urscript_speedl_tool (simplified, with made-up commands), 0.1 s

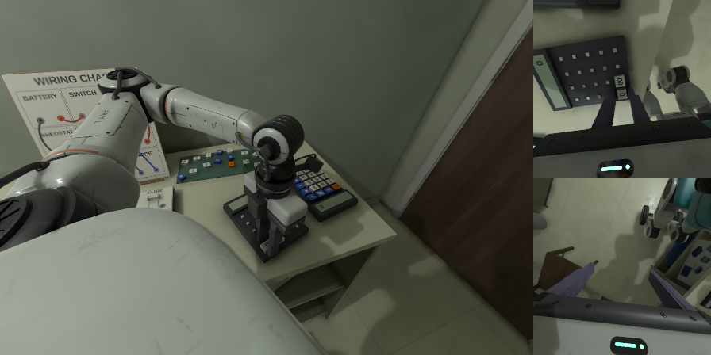R 444 111 -241, 0 100 0, -66 0 75, 128. L 2 399 243, -6 100 -5, 60 0 -80, 30. Base. Head 49 40. Camera 436, 0 64 77, 100 0 0

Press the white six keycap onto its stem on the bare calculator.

right: speedl(in_tool([0.000, 0.000, 0.000, 0.00, 0.00, 0.00]), a=5)
right: rq_move(0)
left: speedl(in_tool([-0.003, -0.018, -0.047, 0.00, 0.00, 0.00]), a=5)
left: rq_move(195)
set_base([0.000, 0.000, 0.00])
set_head([0.00, 0.00])
